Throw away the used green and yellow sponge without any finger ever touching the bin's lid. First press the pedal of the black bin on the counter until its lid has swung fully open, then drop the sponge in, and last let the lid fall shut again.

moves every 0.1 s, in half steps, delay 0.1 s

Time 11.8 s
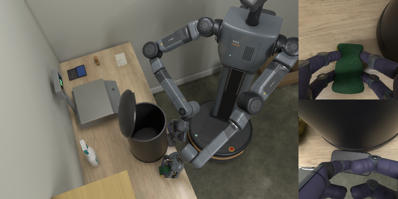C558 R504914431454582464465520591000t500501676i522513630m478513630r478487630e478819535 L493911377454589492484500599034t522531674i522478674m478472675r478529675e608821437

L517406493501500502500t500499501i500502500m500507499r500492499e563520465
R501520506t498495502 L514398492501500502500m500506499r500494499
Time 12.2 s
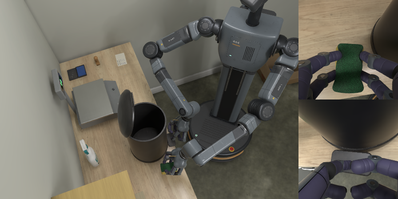C558 R504914431454581464465520591000t501501676i522513630m478513630r478487630e478819536 L497892376453588492483500599035t522531676i522478675m478472676r478529676e621826429

R500520504t498500499 L501458495t500499500i500501500m500505499r500495499
L500482496t500500499i500501499m500505499
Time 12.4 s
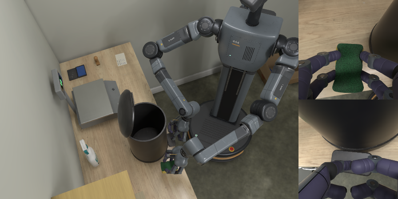C558 R504914431454581464465521591000t500502675i522513630m478513630r478487630e478819536 L497885375452587492483500599037t522532676i522476676m478471676r478530676e624824426

Rt498494501 Lm500505499r500495499
Rt498496501 Lt500499500
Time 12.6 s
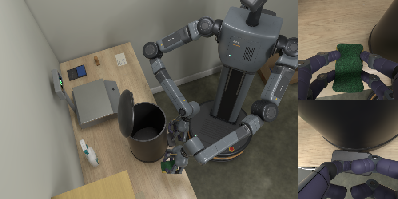C558 R504914431454581464465520591000t500502674i522513630m478513630r478487630e478819535 L498883375452588492483500599039t522533676i522475676m478470676r478531676e625824426

Rt498492502 Lt500499500i500502500m500505499
Li500502500
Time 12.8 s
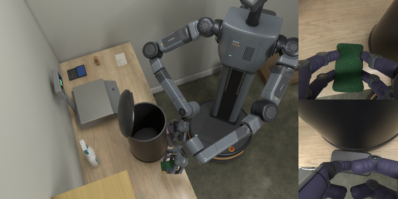C558 R504914431454582464465520591000t500501674i522513630m478513630r478487630e478819536 L497883375452588492483500599040t522533676i522474676m478470677r478531677e625824426

Rt498490503 Lm500505499
Rt498491503
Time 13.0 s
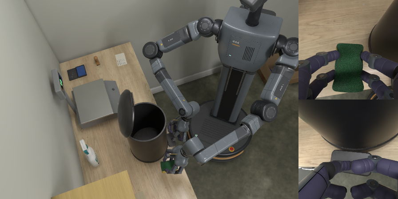C558 R504914431454582464465520591000t500500674i522513630m478513630r478487630e478819536 L497883375452588492483500599041t522533676i522473676m478469677r478531677e625824426

Rt498488503 L496502498i500502499r500495499
hold
hold
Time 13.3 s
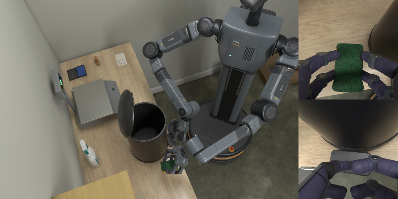C558 R504914431454582465465520592000t501498674i522513630m478513630r478487630e478819536 L497883375452588492483500599041t522533676i522473676m478469677r478531677e624824426

Rt498488503
Lt500499500
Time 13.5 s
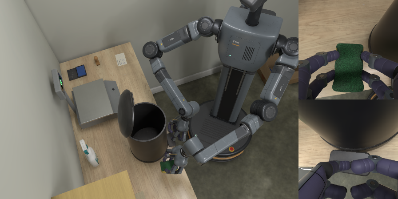C558 R504914432454582465465520592000t501496674i522513630m478513630r478487630e478819536 L497883375452588492483500599041t522533676i522473676m478469677r478532677e624823426

L502488496
L503460494
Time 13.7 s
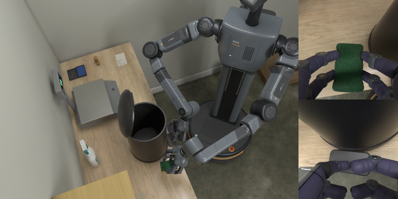C558 R504915432454582465465520592000t500494674i522513630m478513630r478487630e478819536 L497883375452588492483500599041t522533676i522473676m478469677r478532677e624823426

L505432492
Rt498492504 L506414494501498502500
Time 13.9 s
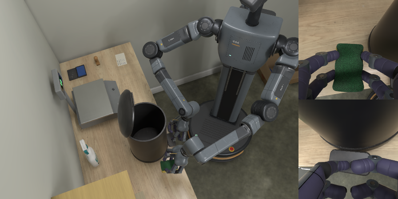C558 R504915432454582465465520592000t501494674i522513630m478513630r478487630e478819536 L497879375452587492483500599042t522534676i522473676m478469677r478532677e625823425

L504406495
L503404498e504474486
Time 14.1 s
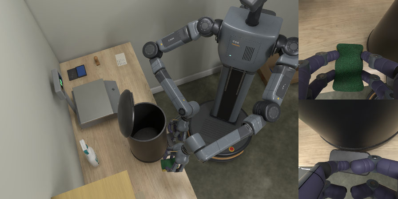C558 R504915432454582465465520592000t500494674i522513630m478513630r478487630e478819536 L498869374452587492482500598042t522534676i522473676m478469677r478532677e627820422

Rt499490503 L498402501500500500500e498472489
L495404508500500500500
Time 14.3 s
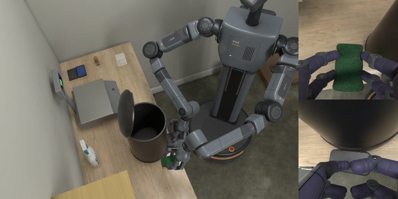C558 R504914432454582465465520592000t500495675i522513630m478513630r478487630e478819536 L499858374451587491482500598042t522534676i522473676m478469677r478532677e627817421

L491402512501500502500
L490406518
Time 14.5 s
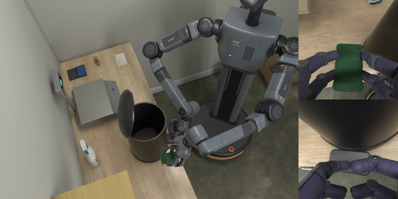C558 R504915432454582465465520592000t501494674i522513630m478513630r478487630e478819536 L498848375451587491482500598042t522534676i522473676m478469677r478532677e627814419

L486410527500498500500
L478416538
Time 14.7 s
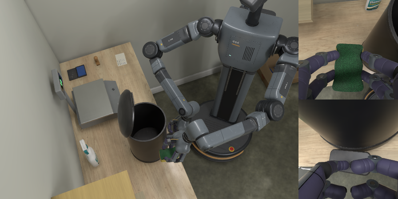C558 R504915432455582465465520592001t501493675i522513630m478513630r478487630e478819536 L498837377450586491482499598042t522534676i522473676m478469677r478532677e626809418

L471424550500500500500e474470506
L466436560e472478512
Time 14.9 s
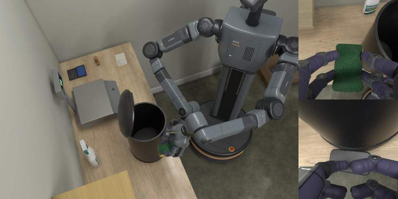C558 R504915432454582465465520592002t501492675i522513630m478513630r478487630e478819536 L496827382450586491481500598042t522534676i522473676m478469677r478532677e624805418

Rt499494503 L458452571501500502500e469482514
L453468577e466486518
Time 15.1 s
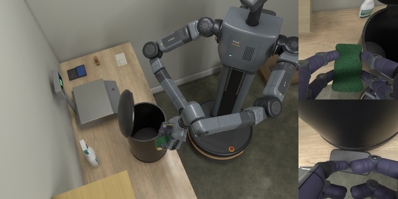C558 R504915432455582465465520591003t501491675i522513630m478513630r478487630e478819536 L492820388450586491481500598042t522534676i522473676m478469677r478532677e621802419

Rt499495503 L452486580500500500500e464492521
Rt499495502 L451502582498500501500
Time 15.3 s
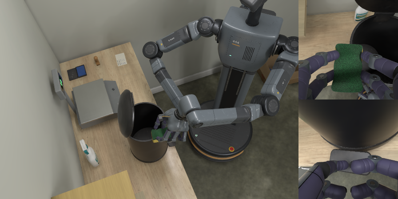C558 R504915432455582464465520591003t501492675i522513630m478513630r478487630e478819536 L488816397449586491481499598042t522534676i522473676m478469677r478532677e617801421

L449518583
Rt499495502 L450532581
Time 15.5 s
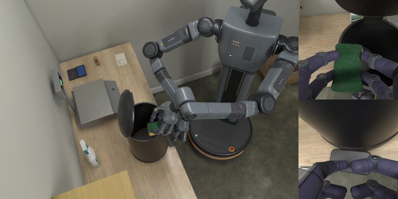C558 R504914431455582464465520591002t501492675i522513630m478513630r478487630e478819536 L482815406449586490481500598042t522534676i522473676m478469677r478532677e613800423

Rt499497502 L456538568
R500514500 L467538550m500505499
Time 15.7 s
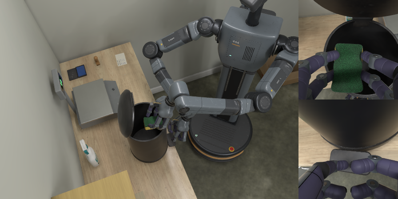C558 R504915432455582464465520591003t501492675i522513630m478513630r478487630e478819536 L477818416449585490481500598042t522534676i522473676m478469677r478532677e609801426

L477534532
L486528515
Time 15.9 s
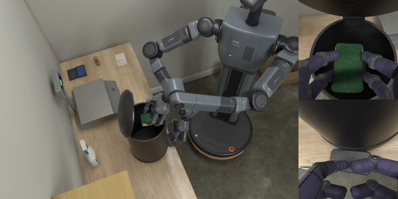C558 R504915431455582464465521591002t501492675i522513630m478513630r478487630e478819536 L473822422449585490481500598042t522534676i522473676m478469677r478532677e607802429

Rt498495503 L492516502
Rt499499502 L496506498500498500500
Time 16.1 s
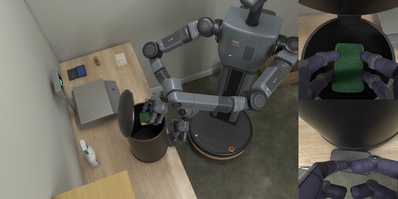C558 R504915431455582464465521591002t501493675i522513630m478513630r478487630e478819536 L472826424449585490481500598042t522534676i522473676m478469677r478532677e606803430

Rt499499501
Rt499502500
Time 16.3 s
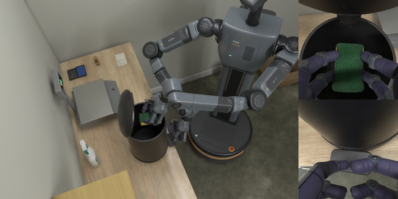C558 R504914431455582464465521591001t501493676i522513630m478513630r478487630e478819536 L472826424449585490480500598042t522534676i522473676m478469677r478532677e606803430

Rt499500500
Rt499502500 Lt500501500i500500499m500503499r500496499
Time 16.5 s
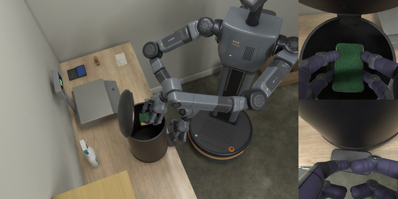C558 R504914431455582464465521591000t501494676i522513630m478513630r478487630e478819536 L472826424449585489480500598042t522534676i522473676m478469677r478532677e606803430

Lt500508501i500489501m500493500r500507500
Lt500517500i500478500m500482499r500518499
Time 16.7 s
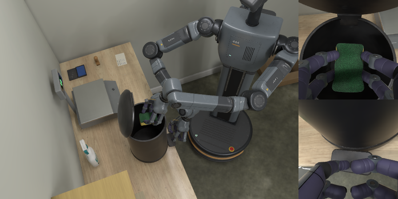C558 R504914431455582464465521591000t501495675i522513630m478513630r478487630e478819536 L472826424449585489480500598043t522534676i522473676m478468677r478532677e606803430

Rt499501500 Lt500517500i500476500m500480499r500520499
Lt500512499i500482499m500483499r500516499
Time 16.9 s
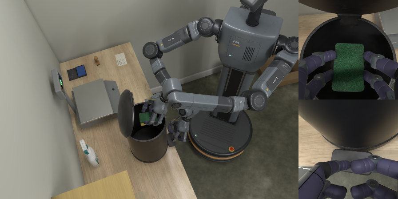C558 R504914431455582464465521591000t501495675i522513630m478513630r478487630e478819536 L472826424449585489480500598060t522542677i522463677m478461677r478540677e606803430

Li500491499m500491499r500508499
Lm500497500
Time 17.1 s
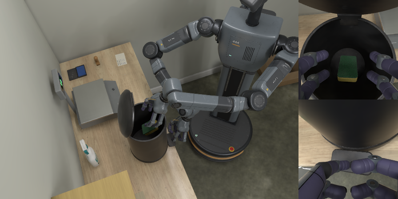C558 R504914431455582464465521591000t501495675i522513630m478513630r478487630e478819536 L472826424449585489480500598084t522552676i522449676m478449676r478552676e606803430

hold
L505494497e504508500
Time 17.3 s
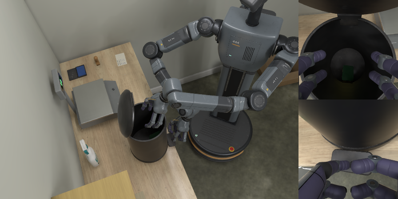C558 R504914431455582464465521591000t500495675i522513630m478513630r478487630e478819536 L472826424449585489480500598089t522554676i522446676m478445676r478554676e606803430

Rt499500500 L518480494500498500500
L539464487502496499500
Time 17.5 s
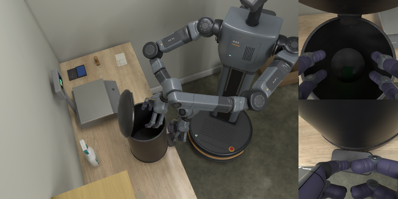C558 R504914431455582464465521591000t500495675i522513630m478513630r478487630e478819536 L472825424449585489480500598089t522554676i522446676m478445676r478555676e606804430

L559454479501494497500
Rt499500501 L575456470501494497500
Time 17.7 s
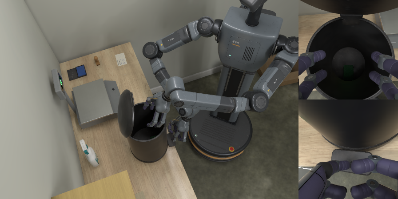C558 R504914431455582464465521591000t500495675i522513630m478513630r478487630e478819536 L476822423449585489479500598089t522554676i522446676m478446676r478555675e609804428

Rt499499501 L580464462502494496500
Rt499498501 L581474457502492496500e553508468
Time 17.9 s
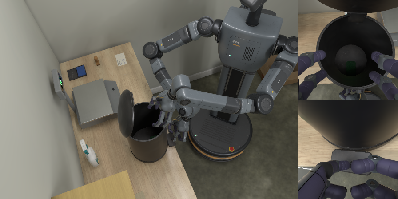C558 R504914431455582464465521591000t500495675i522513630m478513630r478487630e478819536 L484816420450586487476500597089t522554676i522446676m478446676r478555675e614803423

Rt499497501 L582480454501492495500e555510472
L583488451501492495500e558508473
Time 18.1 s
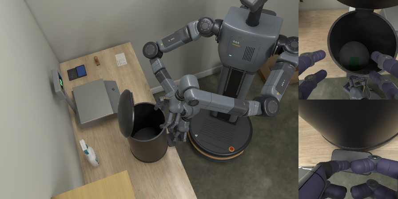C558 R504914431455582464465521591000t500495676i522513630m478513630r478487630e478819536 L493813416451586486474500596089t522554676i522446676m478446676r478555675e620804420

Rt499497501 L582492449502494496500e562510475
R498510504t499497501 L583496448502494496500e564514478
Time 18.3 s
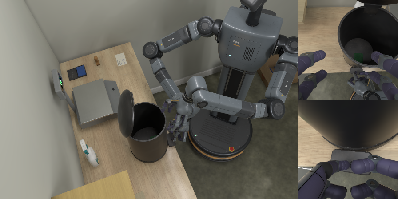C558 R504914431455582464465521591000t500494676i522513630m478513630r478487630e478819536 L503811411452587485471500596089t522554676i522446676m478446676r478555675e627805417

R499498503t499496501 L583498448501492495500e563512481
R499486503t499497501 L574502452502492496500
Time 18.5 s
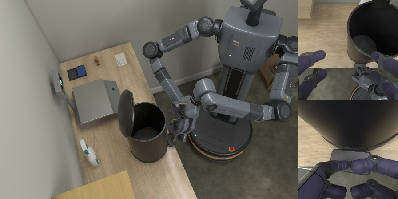C558 R504914431455582464465520591001t500493676i522513630m478513630r478487630e478819536 L512810405453587485469500595089t522554676i522446676m478446676r478555675e634807414

R498474501t499497501 L561502462501494497500
R498470501t500498501 L545500474
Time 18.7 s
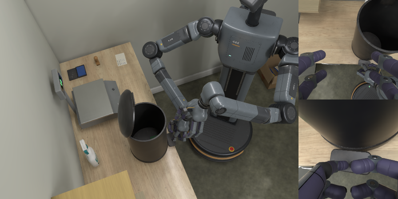C558 R504913432455582465465520592003t500491676i522513630m478513630r478487630e478819536 L520811400455588484466500594089t522554676i522446676m478446676r478555675e641808412

R500468500t500498501 L529500485501498497500
R506464503 L514500492
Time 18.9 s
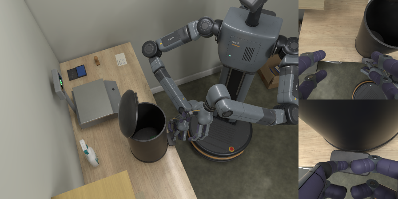C558 R504910432455582465465520592004t499490677i522513630m478513630r478487630e477817537 L525811396455588483465500594089t522554676i522446676m478446676r478555675e645809411

R515456505t500504500 L504502495
R530452512t501508499
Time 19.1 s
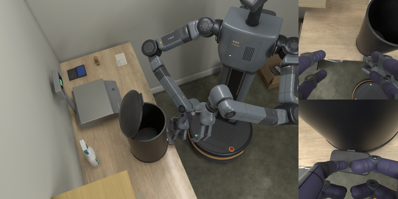C558 R505906432455582465465520592005t499489678i522513630m478513630r478487630e477816537 L527811395456588483464500593089t522554676i522446676m478446676r478555675e646809411

R548452523t501509499
R562456531t501507498
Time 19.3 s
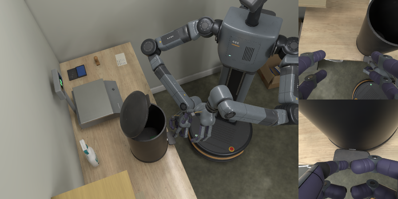C558 R507900433455582465465520592001t500493677i522513630m478513630r478487630e476815538 L527811395456588483464500593089t522554676i522446676m478446676r478555675e647809411

R568462532t500504499
R563470528
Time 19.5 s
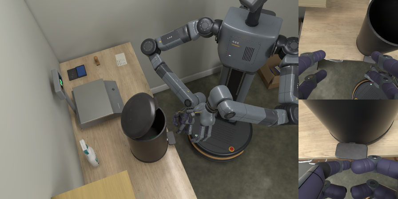C558 R514896436455582465465520592000t500499676i522513630m478513630r478487630e476815537 L527811395456588483464500593089t522554676i522446676m478446676r478555675e646809411

R551478523
R534486515e503502482
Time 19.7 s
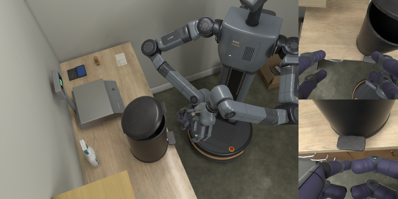C558 R521892439455582465465520591000t500500676i522513630m478513630r478487630e477816536 L528811395456588483464500593089t522554676i522446676m478446676r478555675e646808411

R516496507 L500500500
hold
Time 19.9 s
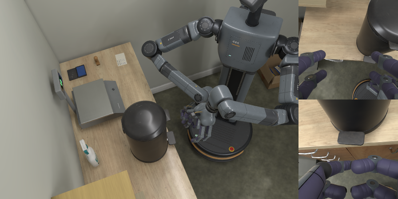C558 R525890441455582465465520592000t500500676i522513630m478513630r478487630e477816534 L527811395456588483464500593089t522554676i522446676m478446676r478555675e646809411

hold
hold
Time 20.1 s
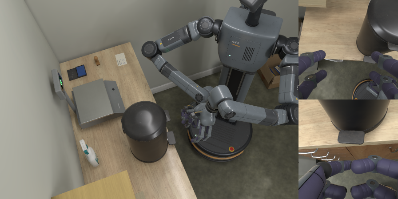C558 R526890441455582465465520592000t500500676i522513630m478513630r478487630e477816534 L527811395456588483464500593089t522554676i522446676m478446676r478555675e646809411

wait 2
L503500501
L504498502
hold
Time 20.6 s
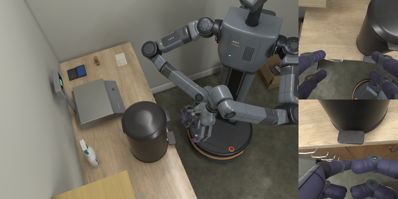C558 R526890441455582465465520592000t500500676i522513630m478513630r478487630e477816534 L528811395456588483464500593089t522554676i522446676m478446676r478555675e647809411

hold
hold
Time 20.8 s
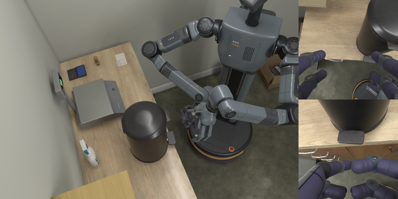C558 R526890441455582465465519592000t500500676i522513630m478513630r478487630e477816534 L528811395456588483464500593089t522554676i522446676m478446676r478555675e647809411

hold
hold
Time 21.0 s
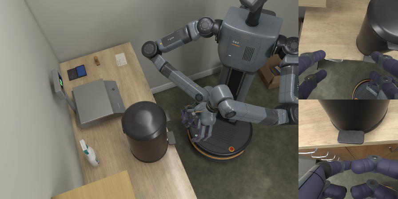C558 R526890441455582465465520592000t500500676i522513630m478513630r478487630e477816534 L528811395456588483464500593089t522554676i522446676m478446676r478555675e647808411

hold
L500500500
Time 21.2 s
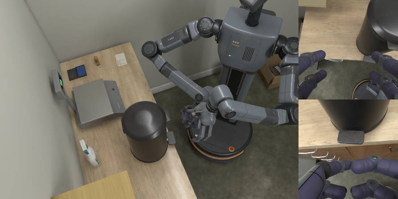C558 R526890441455582465465520592000t500500676i522513630m478513630r478487630e477816534 L528811395456588483464500593089t522554676i522446676m478446676r478555675e647808411

hold
hold
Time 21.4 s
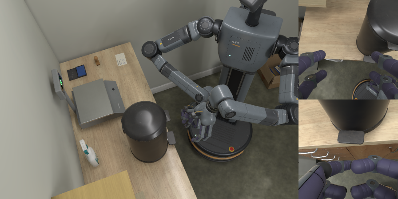C558 R526890441455582465465520592000t500500676i522513630m478513630r478487630e477816534 L528811395456588483464500593089t522554676i522446676m478446676r478555675e647808411

done
